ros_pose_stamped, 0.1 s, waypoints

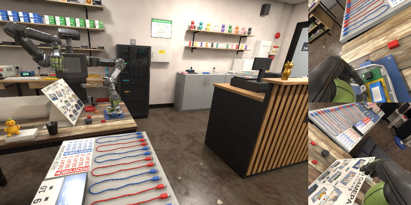R 425 -45 1106, 0 0 -100, 100 0 0, 96, tips 15 -12 123, 21 106 124, 4 106 125, -13 107 122, -28 104 102. L 597 309 804, -1 1 -100, -98 -22 1, 6, tips 15 -31 124, 16 -61 125, 7 -43 63, -10 -41 56, -22 -41 51. Base. Camera 1747 138 1244, -86 40 -32, 41 91 4
right_pose: {position: {x: 0.4245, y: -0.0451, z: 1.1063}, orientation: {x: -0.707, y: -0.707, z: 0.001, w: 0.000}}
right_gripper: {position: 0.0960}
right_thumb: {thumb_x: 0.0150, thumb_y: -0.0120, thumb_z: 0.1231}
right_index: {index_x: 0.0211, index_y: 0.1056, index_z: 0.1242}
right_middle: {middle_x: 0.0039, middle_y: 0.1063, middle_z: 0.1253}
right_ring: {ring_x: -0.0125, ring_y: 0.1067, ring_z: 0.1216}
right_little: {little_x: -0.0281, little_y: 0.1044, little_z: 0.1022}
left_pose: {position: {x: 0.5973, y: 0.3095, z: 0.8045}, orientation: {x: -0.780, y: 0.626, z: 0.007, w: 0.000}}
left_gripper: {position: 0.0063}
left_thumb: {thumb_x: 0.0154, thumb_y: -0.0312, thumb_z: 0.1239}
left_index: {index_x: 0.0158, index_y: -0.0614, index_z: 0.1248}
left_middle: {middle_x: 0.0067, middle_y: -0.0435, middle_z: 0.0629}
left_ring: {ring_x: -0.0101, ring_y: -0.0410, ring_z: 0.0563}
left_little: {little_x: -0.0222, little_y: -0.0410, little_z: 0.0512}
base: {forward: 0.0000, left: 0.0000, turn_left: 0.000}

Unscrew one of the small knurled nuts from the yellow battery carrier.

right_pose: {position: {x: 0.4241, y: -0.0442, z: 1.1065}, orientation: {x: -0.707, y: -0.707, z: 0.000, w: 0.000}}
left_pose: {position: {x: 0.5971, y: 0.3135, z: 0.8036}, orientation: {x: -0.648, y: 0.762, z: 0.007, w: -0.002}}
left_gripper: {position: 0.0088}
left_thumb: {thumb_x: 0.0154, thumb_y: -0.0291, thumb_z: 0.1239}
left_index: {index_x: 0.0156, index_y: -0.0611, index_z: 0.1248}
left_middle: {middle_x: 0.0068, middle_y: -0.0435, middle_z: 0.0649}
left_ring: {ring_x: -0.0101, ring_y: -0.0410, ring_z: 0.0582}
left_little: {little_x: -0.0214, little_y: -0.0414, little_z: 0.0512}
base: {forward: -0.0002, left: 0.0006, turn_left: 0.000}
